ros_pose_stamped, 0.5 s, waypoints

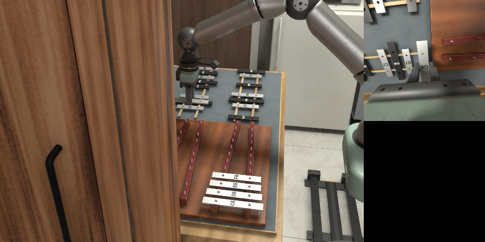R 664 -63 952, 0 0 -100, -3 100 0, 24. Base. Camera 359 1256 1714, 21 -82 -53, -97 -23 -3
pose: {position: {x: 0.6644, y: -0.0628, z: 0.9519}, orientation: {x: -0.013, y: 1.000, z: 0.000, w: 0.002}}
gripper: {position: 0.0236}
base: {forward: 0.0000, left: 0.0000, turn_left: 0.000}

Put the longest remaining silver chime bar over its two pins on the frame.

pose: {position: {x: 0.5568, y: 0.0978, z: 0.9642}, orientation: {x: -0.013, y: 1.000, z: 0.000, w: 0.001}}
gripper: {position: 0.0206}
